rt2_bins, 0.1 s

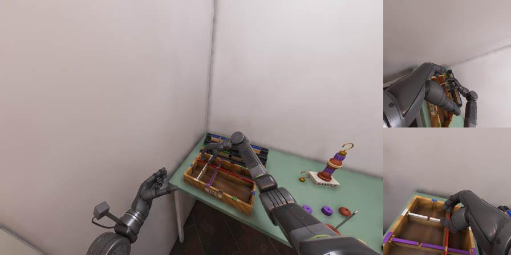R 568 -287 952, -8 42 -90, 84 51 17, 19, tips 16 30 124, 24 64 125, 7 63 125, -10 41 60, -21 38 56. L 392 -48 1099, 24 -96 13, -94 -20 27, 96, tips 15 12 123, 21 -106 124, 4 -106 125, -13 -107 122, -28 -104 102. Base. Camera 78 -31 1489, 82 -28 -50, -32 -95 0

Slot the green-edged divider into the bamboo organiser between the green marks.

0 133 122 130 128 124 108 201 128 128 128 128 128 128 128 128 128 128 128 128 128 128 128 128 128 128 128 128 128 0 128 128 128 128 128 128 128 128 128 128 128 128 128 128 128 128 128 128
